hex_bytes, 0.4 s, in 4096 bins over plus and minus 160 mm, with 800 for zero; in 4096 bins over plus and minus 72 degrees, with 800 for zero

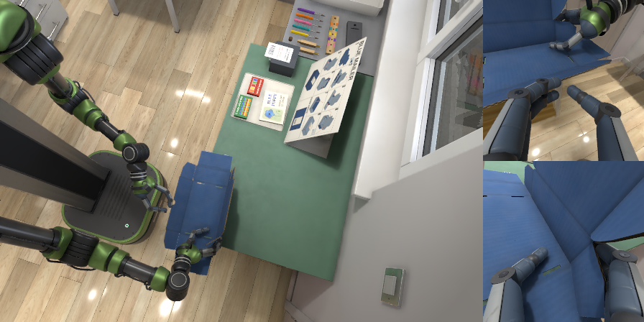R -69 1207 63, 68 47 56, 73 -36 -58, 48, tips 0 -33 145, 12 32 146, -12 33 147. L -250 1195 171, 67 47 -58, -66 0 -75, 10, tips 0 14 145, 12 -12 146, -12 -14 147. Base. Camera 1995, 3 96 29, 100 -3 0

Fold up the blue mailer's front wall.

8008008008008008006838007F08008008008008008008007F983D757800800800CCA8008008008007F17F9800800800800800800
